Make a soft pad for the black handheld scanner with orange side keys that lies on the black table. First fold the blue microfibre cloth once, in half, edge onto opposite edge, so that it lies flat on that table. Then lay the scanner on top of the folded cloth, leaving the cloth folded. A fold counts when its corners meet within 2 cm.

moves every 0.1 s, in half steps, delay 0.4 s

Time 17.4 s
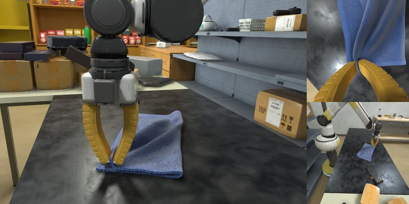C517 R485556348500600499600500493003e568428362

hold
hold
R500500500500500500532
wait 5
R500492500
R500468500
R501450506
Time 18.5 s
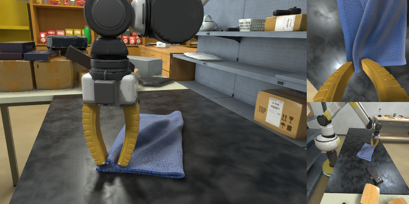C517 R485556348500600499600500493034e568428362

R504444523
R505454545
R508474571
R511490593
R513498601500502500500
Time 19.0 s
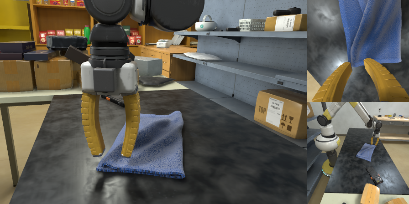C517 R485548349500600499600500493034e572423364

R514500602
R514502607
R514502607502502499500
R512500603
R513500605
